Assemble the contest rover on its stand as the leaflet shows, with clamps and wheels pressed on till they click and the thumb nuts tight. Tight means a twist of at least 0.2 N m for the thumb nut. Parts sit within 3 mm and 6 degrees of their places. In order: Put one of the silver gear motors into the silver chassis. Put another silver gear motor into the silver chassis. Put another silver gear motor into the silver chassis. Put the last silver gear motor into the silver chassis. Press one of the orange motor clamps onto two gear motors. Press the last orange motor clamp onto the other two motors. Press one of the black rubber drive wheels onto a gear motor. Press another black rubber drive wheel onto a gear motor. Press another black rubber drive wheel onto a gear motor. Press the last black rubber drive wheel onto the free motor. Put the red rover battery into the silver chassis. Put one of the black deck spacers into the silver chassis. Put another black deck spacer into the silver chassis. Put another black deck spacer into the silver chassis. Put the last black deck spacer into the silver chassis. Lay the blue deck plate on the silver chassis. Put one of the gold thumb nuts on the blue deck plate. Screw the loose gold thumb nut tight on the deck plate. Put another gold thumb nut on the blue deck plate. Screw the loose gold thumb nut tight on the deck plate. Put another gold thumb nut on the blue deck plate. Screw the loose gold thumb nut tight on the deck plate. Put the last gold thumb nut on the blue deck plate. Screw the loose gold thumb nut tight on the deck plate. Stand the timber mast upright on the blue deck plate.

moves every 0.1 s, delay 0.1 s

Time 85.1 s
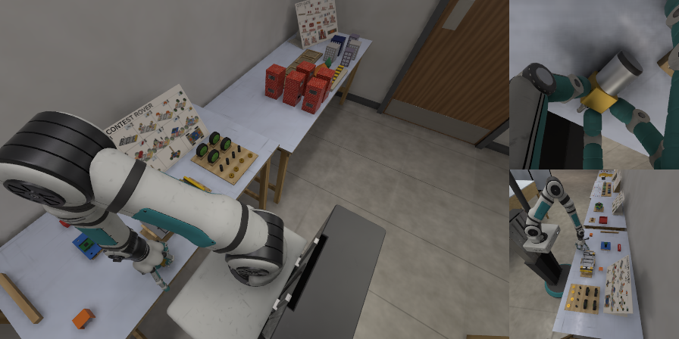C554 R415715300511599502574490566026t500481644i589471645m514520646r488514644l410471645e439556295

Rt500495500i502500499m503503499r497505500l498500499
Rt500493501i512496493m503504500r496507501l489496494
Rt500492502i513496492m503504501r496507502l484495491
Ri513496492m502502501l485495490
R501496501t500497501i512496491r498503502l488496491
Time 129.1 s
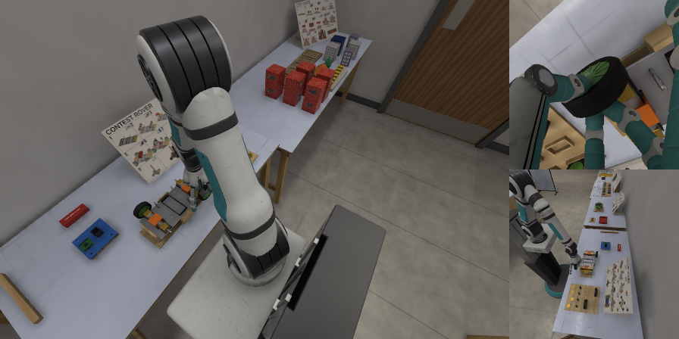C554 R449692362502600499416502554015t500481646i589471645m508512644r493511646l411471645e476541324

R501520496
R501510499r504485492
hold
hold
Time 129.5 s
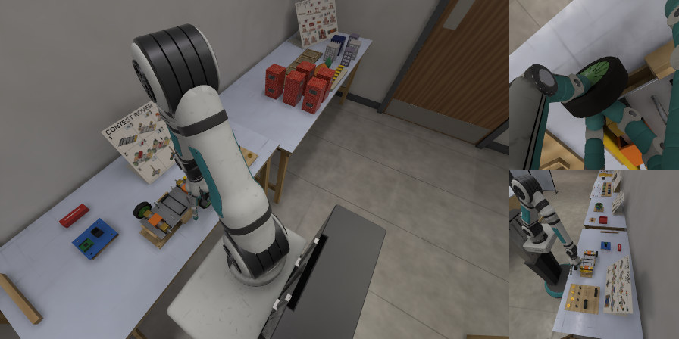C554 R449699360502600499416503554015t500481646i589471645m507512644r492511646l411471645e473544327

hold
hold
R501500500
R501500501
hold
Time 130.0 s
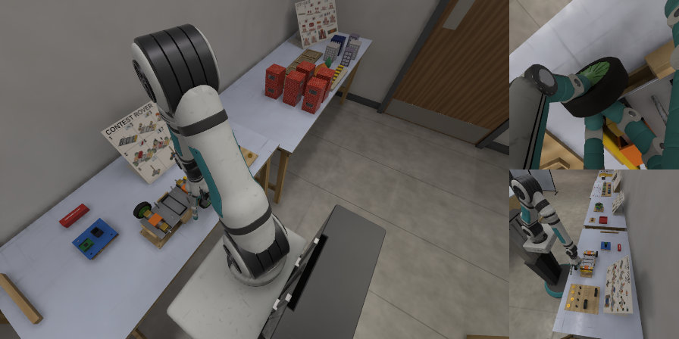C554 R449699360502600499416502554015t500481646i589471645m507512644r492511646l411471645e473544327

hold
hold
R500498500500497499500
R499498501499494499500
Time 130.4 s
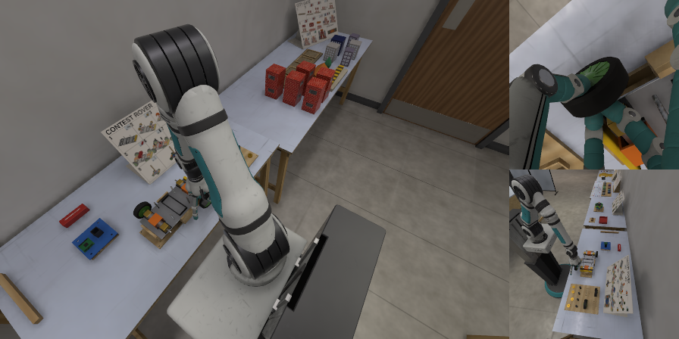C554 R449699360503600499415503552015t500481646i589471645m507512644r492511646l411471645e473544327

R497498502
R497499502
R496499503
R495499504t499514492m498493496r505485491
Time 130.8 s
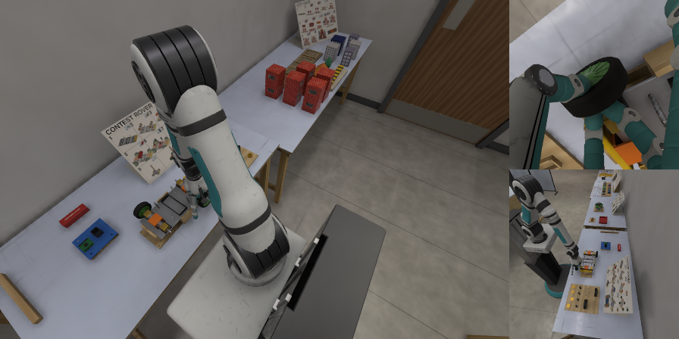C554 R447699361503600498413504549015t500481646i589471645m507512644r492511646l411471645e472544328

R494499504
R493500504
R493500505
R495499504
